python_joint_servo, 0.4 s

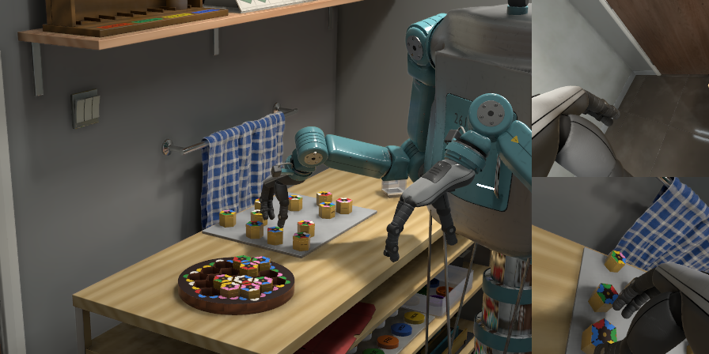R joints -9 13 16 119 -19 -95 76, 312 -464 69, 9 0 -100, 2 -100 0, 45, tips 15 17 125, 21 77 126, 4 77 126. L joints 31 39 -26 139 29 -107 47, 413 216 258, 0 0 -100, -100 0 0, 96, tips 15 12 123, 21 -106 124, 4 -106 125. Torso joints 348. Base. Camera 1230 1255 767, -44 -85 -29, -89 46 0
right.servo_j([-0.160, 0.228, 0.275, 2.075, -0.332, -1.652, 1.327])
right.gripper.move(0.045)
right.move_thumb(0.015, 0.017, 0.125)
right.move_index(0.021, 0.077, 0.126)
right.move_middle(0.004, 0.077, 0.126)
left.servo_j([0.548, 0.678, -0.448, 2.427, 0.515, -1.864, 0.812])
left.gripper.move(0.096)
left.move_thumb(0.015, 0.012, 0.123)
left.move_index(0.021, -0.106, 0.124)
left.move_middle(0.004, -0.106, 0.125)
torso.move(0.348)
base.move(0.000, 0.000, 0.000)

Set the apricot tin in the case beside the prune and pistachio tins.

right.servo_j([-0.169, 0.209, 0.264, 1.992, -0.351, -1.564, 1.362])
right.gripper.move(0.037)
right.move_thumb(0.015, 0.022, 0.124)
right.move_index(0.021, 0.071, 0.126)
right.move_middle(0.004, 0.072, 0.126)
